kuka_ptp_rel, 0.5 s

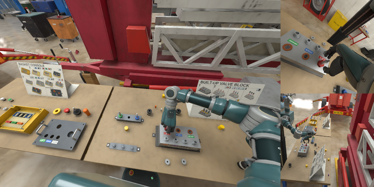R joints 75 38 -97 99 107 -96 -121, 387 -116 127, 0 -2 -100, -100 -3 0, 35, tips 9 22 123, 24 71 125, 7 71 125, -10 43 58, -22 42 52. Torso joints 830. Base. Camera 131 11 698, 64 13 -76, 19 -98 0

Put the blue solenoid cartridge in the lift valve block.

PTP_REL {A1 2.42, A2 -11.48, A3 3.61, A4 -8.14, A5 6.97, A6 4.03, A7 14.24}
GRIP(39.7)
SET_thumb({thumb_x 2.6, thumb_y 1.1, thumb_z 0.8})
SET_ring({ring_x 0.2, ring_y -1.6, ring_z 4.9})
SET_little({little_x 0.2, little_y -1.6, little_z 4.1})
